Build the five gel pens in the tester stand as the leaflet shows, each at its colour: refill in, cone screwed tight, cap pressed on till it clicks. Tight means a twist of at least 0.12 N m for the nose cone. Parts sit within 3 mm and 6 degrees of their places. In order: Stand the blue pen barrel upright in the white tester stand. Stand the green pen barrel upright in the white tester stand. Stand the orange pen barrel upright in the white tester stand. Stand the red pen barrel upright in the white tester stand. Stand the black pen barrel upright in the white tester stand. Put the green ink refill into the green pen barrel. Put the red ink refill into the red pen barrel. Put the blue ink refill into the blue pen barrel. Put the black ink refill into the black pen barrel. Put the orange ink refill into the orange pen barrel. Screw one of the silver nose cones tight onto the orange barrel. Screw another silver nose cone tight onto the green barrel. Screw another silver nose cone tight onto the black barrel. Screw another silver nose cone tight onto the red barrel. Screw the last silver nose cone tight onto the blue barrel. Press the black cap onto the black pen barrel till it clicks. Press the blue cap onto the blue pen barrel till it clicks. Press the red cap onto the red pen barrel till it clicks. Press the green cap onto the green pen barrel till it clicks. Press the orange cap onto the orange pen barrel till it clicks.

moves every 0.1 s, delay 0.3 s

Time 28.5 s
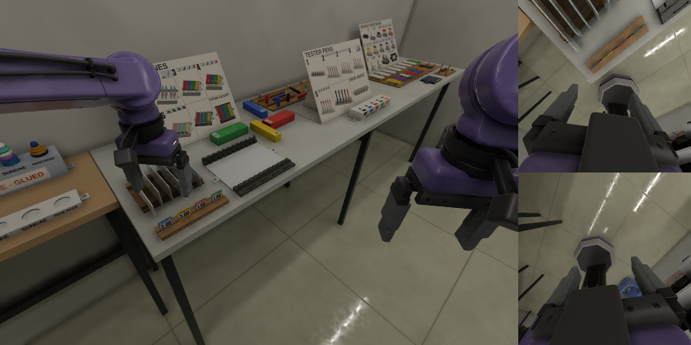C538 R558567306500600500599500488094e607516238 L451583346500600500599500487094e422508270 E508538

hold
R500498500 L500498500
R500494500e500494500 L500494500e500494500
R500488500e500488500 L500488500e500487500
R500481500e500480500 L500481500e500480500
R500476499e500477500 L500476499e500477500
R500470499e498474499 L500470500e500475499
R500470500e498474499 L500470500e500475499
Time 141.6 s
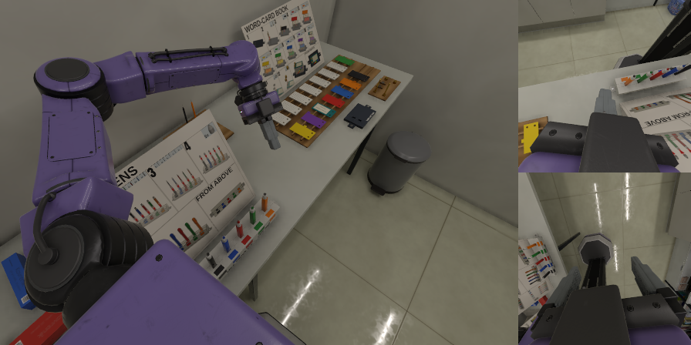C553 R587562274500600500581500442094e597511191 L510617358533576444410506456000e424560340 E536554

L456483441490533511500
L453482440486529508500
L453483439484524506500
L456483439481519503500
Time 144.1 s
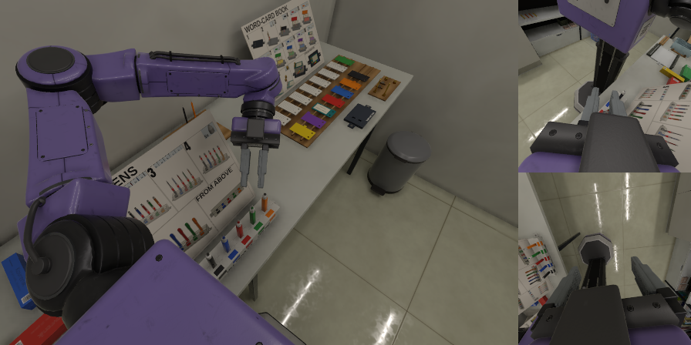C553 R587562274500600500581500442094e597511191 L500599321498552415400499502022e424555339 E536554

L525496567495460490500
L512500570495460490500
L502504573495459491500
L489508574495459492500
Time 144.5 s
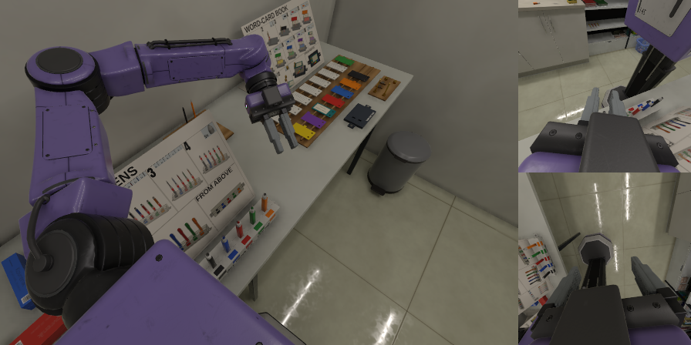C553 R587562274500600500581500442094e597511191 L517595343542548423410510457022e424556340 E536554

L478512573494460493500
L466516570495461494500
L458519567495462496500
L450522561496463497500
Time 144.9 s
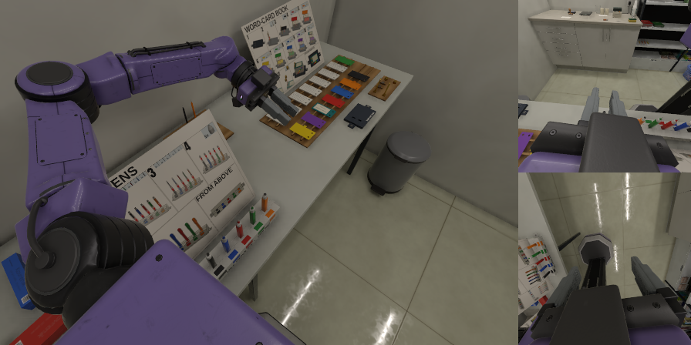C553 R587562274500600500581500442094e598511191 L519596369579537451443514419022e418561337 E536554

L444523554496465498500
L438524547496467499500
L434524541496468500500
L431525534496469502500
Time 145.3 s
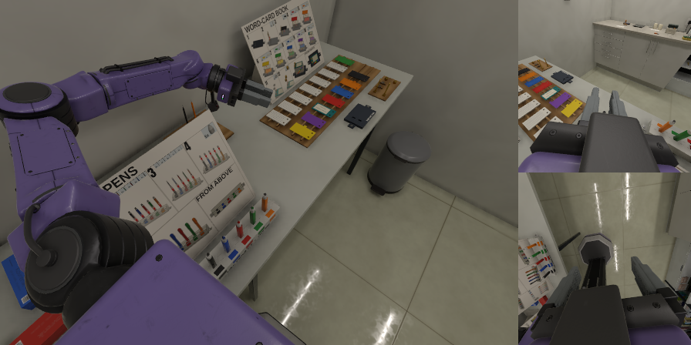C553 R587562274500600500581500442094e598511191 L505603393595529491487511401022e408566330 E536554

L429525528496471502500
L426525521496472503500e476509467
L425525515496472503500
L425524508495473504500
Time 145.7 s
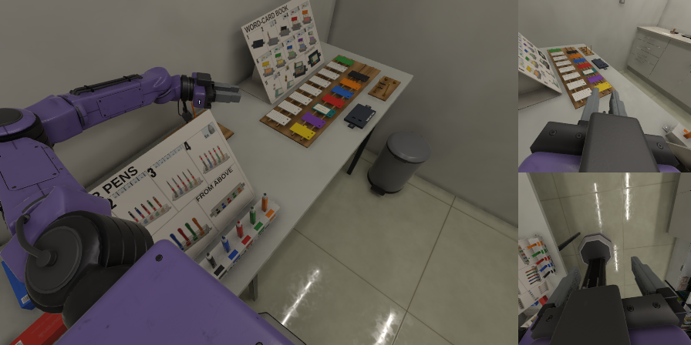C553 R587562274500600500581500442094e598511191 L482611409592530527527505404022e398571321 E536554

L427522502495475504500
L434520496495478503500
L443517493496481503500
L461515495497486502500
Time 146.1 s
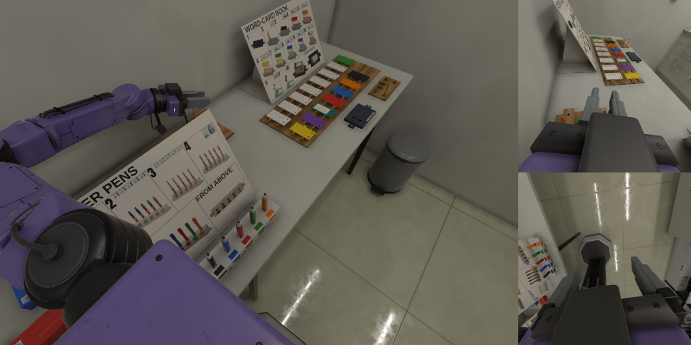C553 R587562274500600500581500442094e598511191 L455620415576535555558502419022e390574308 E536554

L477512500498491502500
L491508502498495501500
L497504502
hold
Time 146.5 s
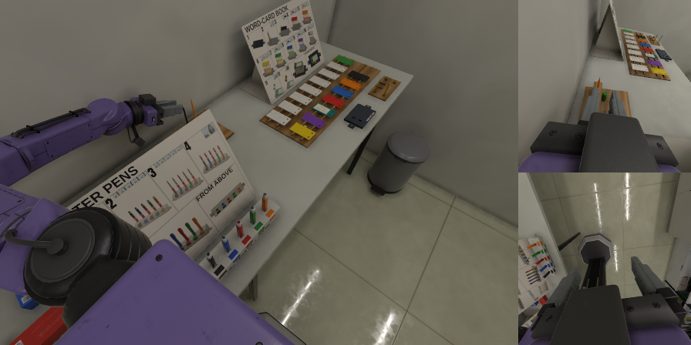C553 R587562274500600500581500442094e598511191 L433627413559541570576500435022e385574298 E536554

hold
hold
L506503505500501500500
L512507511
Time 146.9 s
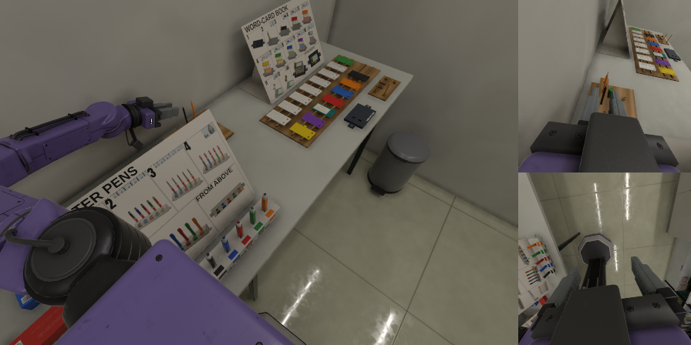C553 R587562274500600500581500442094e598511191 L431629414555542572579500439022e385574298 E536554

L515509516
L514510516
L510507513
L507505508
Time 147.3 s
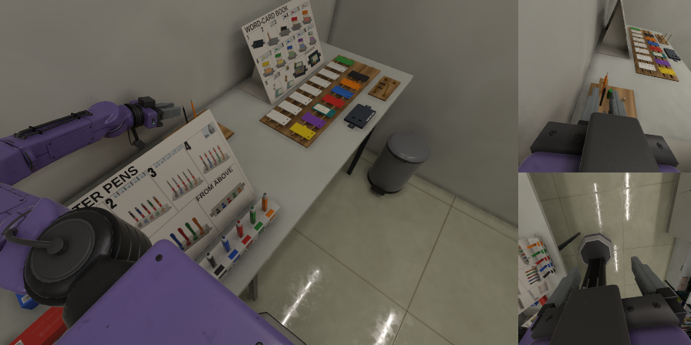C553 R587562274500600500581500442094e598511191 L433630415556542571579500438022e386575300 E536554

L504502504
hold
hold
hold
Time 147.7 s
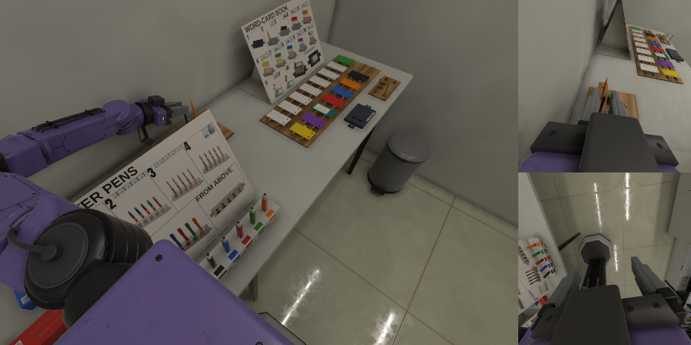C553 R587562274500600500581500442094e598511190 L437633420556542571578500438022e389576306 E536554

L500500500500501500478
hold
hold
hold
L500492499
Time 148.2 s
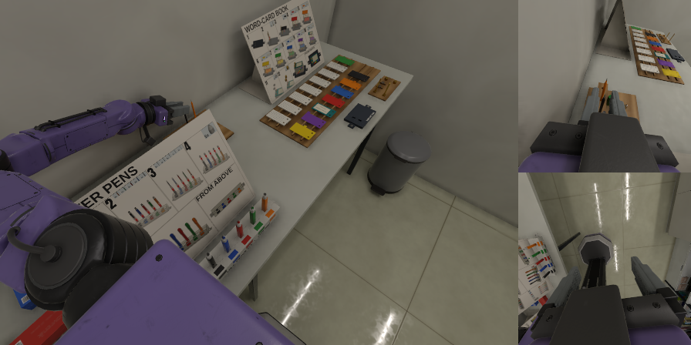C553 R587562274500600500581500442094e598511191 L437633421556542571578500438013e389576307 E536554

L500478499
L508467500501503500500
L521461501503508501500
L541467499504516501500
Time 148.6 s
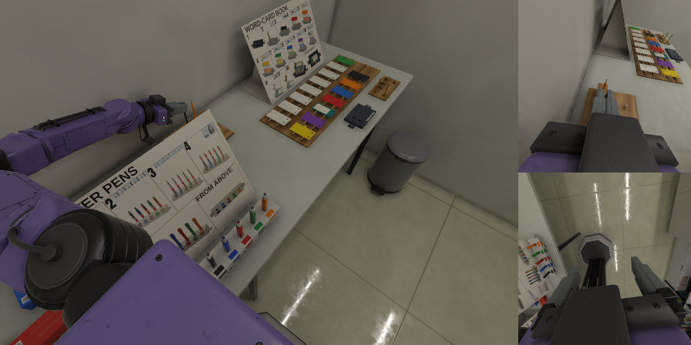C553 R587562274500600500581500442094e598511191 L437632420557542571578500437004e389576307 E536554

L561478496505524502500
L572489491506529503500
L576495485506531505500
L574498477506532505500
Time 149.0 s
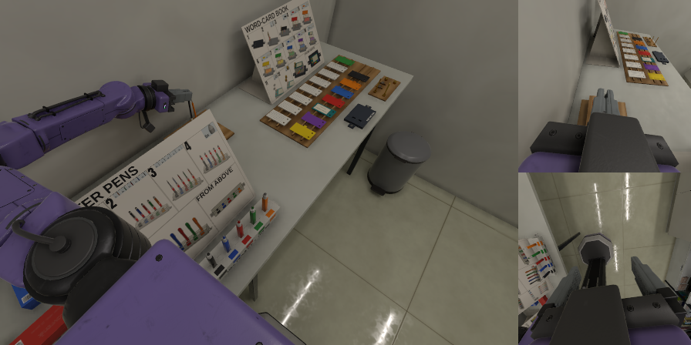C553 R587562274500600500581500442094e598511191 L447620421565541564569503428004e389572307 E536554

L572499471506533506500
L569500465505534507500
L566502459505535509500
L561503453505536510500
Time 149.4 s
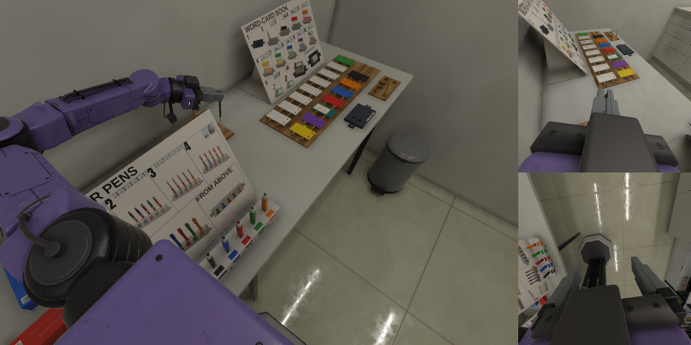C553 R587562274500600500581500442094e598511190 L474618414583541538536513408004e396571318 E536554

L555503449505537511500
L547503445505537511500e528494522
L538502443505537512500e527495520
L529502442504537513500
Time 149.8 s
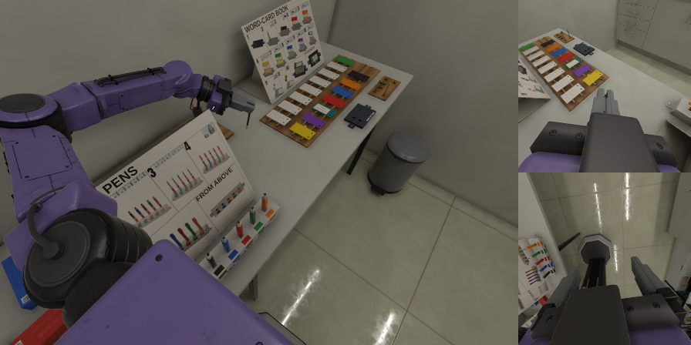C553 R587562274500600500581500442094e598511191 L498619399587550503491521403004e406568329 E536554

L521501441504537513500
L512501442503536514500
L503500442503536514500
L494498443502536515500
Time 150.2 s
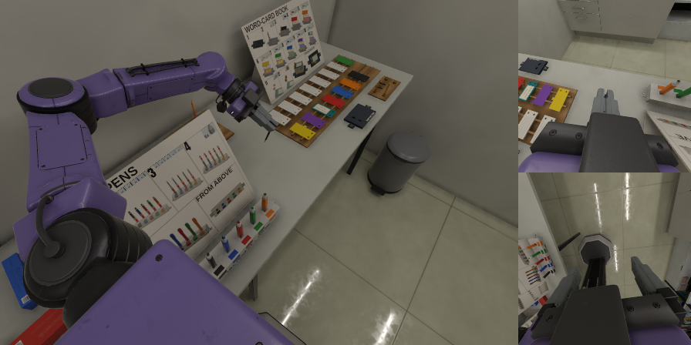C553 R587562274500600500581500442094e598511191 L512620379571563468445521419004e415566336 E536554

L485496443501537516500
L476492443500537516500
L467489443498536516500
L460486442495535515500e504490500
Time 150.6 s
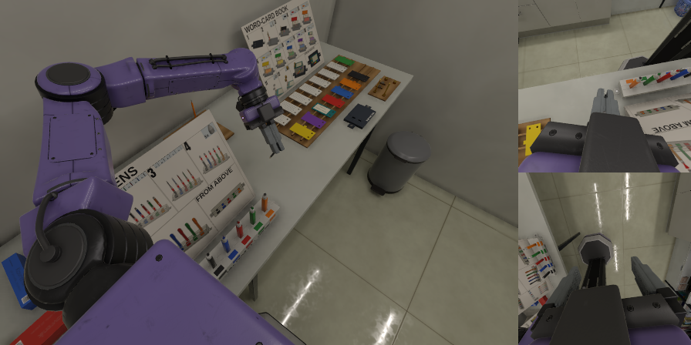C553 R587563274500600500581500442094e598511191 L513620358538575446412511453004e423562340 E536554

L454483442492533514500
L451481442489529511500
L449479442486525509500
L452479441482521506500
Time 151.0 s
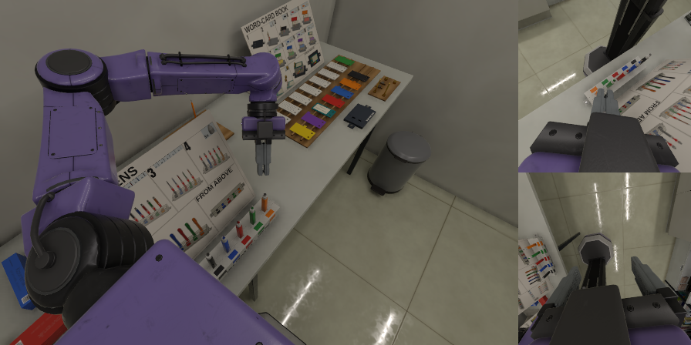C553 R587563274500600500581500442094e597511191 L501616337496577436400492497004e427557341 E536554

L456479440480517503500
L462479443479512500500
L469480447479508498500
L477485456481505497500
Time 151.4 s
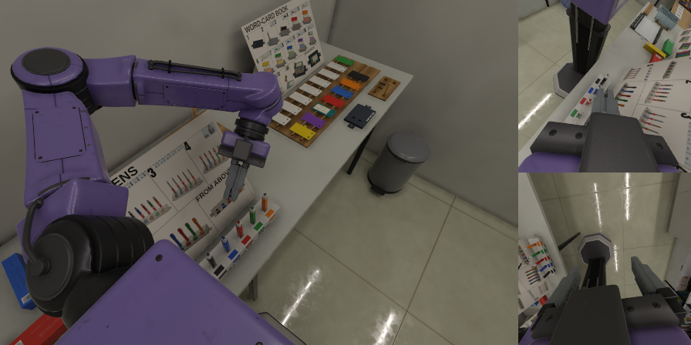C553 R587562274500600500581500442094e598511191 L483608315468564430405485529004e421555338 E536554

L484493466485503498500
L491498479490501499500
L496500489
hold
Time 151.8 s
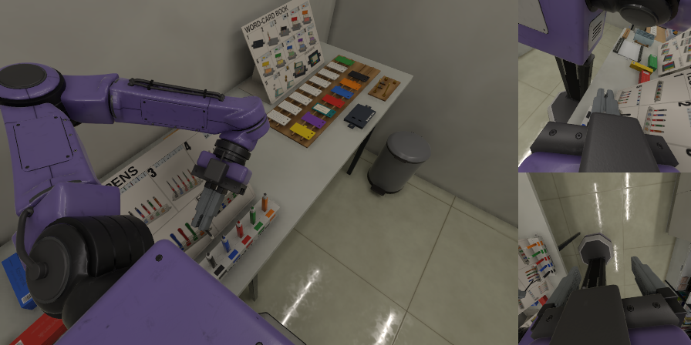C553 R587562274500600500581500442094e598511191 L472602297462547421409496542004e413558333 E536554

hold
hold
L501500501499500500500
L502502502497500501500
L502503503495500501500e505502504
